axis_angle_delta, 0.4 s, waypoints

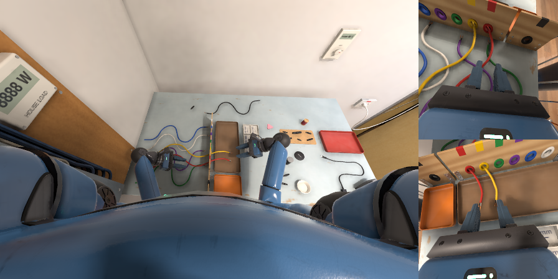R 404 -148 78, 0 73 -69, 100 0 0, 39. L 328 158 61, 8 -77 -63, -99 -10 0, 28. Base. Camera 94 3 798, 47 2 -88, 5 -100 0

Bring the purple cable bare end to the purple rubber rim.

right position: 0.0 -0.2 0.3; rotation: 0.68 0.37 0.64 0.2; gripper: 5.1
left position: 0.0 0.0 0.0
base: 0.0 0.0 0.0
